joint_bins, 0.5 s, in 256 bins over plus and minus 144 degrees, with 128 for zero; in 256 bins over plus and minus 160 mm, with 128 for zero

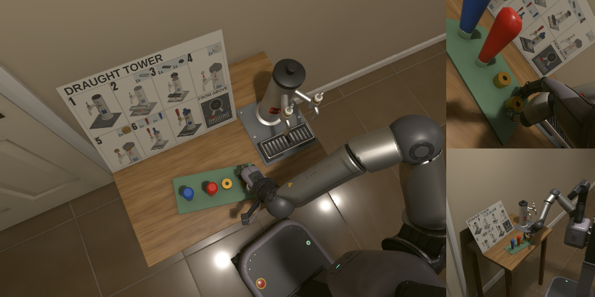R joints 133 4 51 118 -101 -59 123, 433 56 829, 0 0 -100, 98 -18 0, 26, tips 13 19 104, 20 57 105, 5 58 105, -8 34 49. Torso joints 647. Base. Camera 371 255 1668, 21 -24 -95, -60 -80 7

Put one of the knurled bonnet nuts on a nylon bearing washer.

135 141 128 135 129 135 109 34 128 130 127 128 126 128 128 128 128 128 129 127 128 128 128 128
